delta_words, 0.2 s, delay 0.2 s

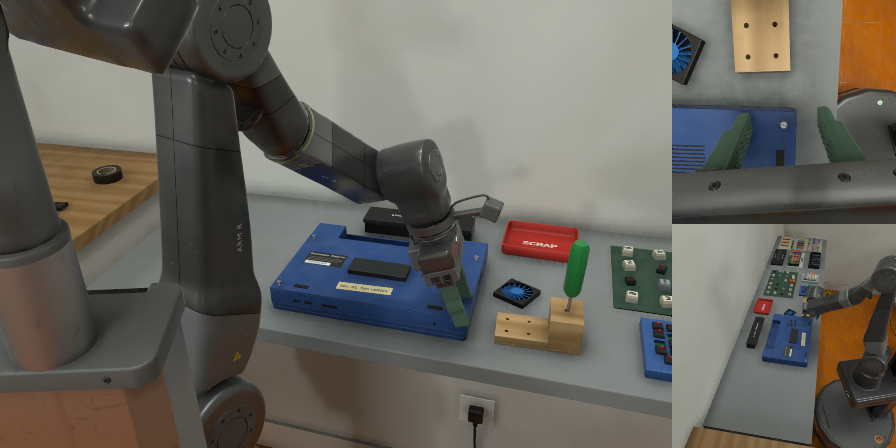R 156 558 772, 32 95 -8, -23 0 -97, 60. Base. Camera 1438, -3 47 88, 100 5 0

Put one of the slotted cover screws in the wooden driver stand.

R right 0 close 56 B500500500
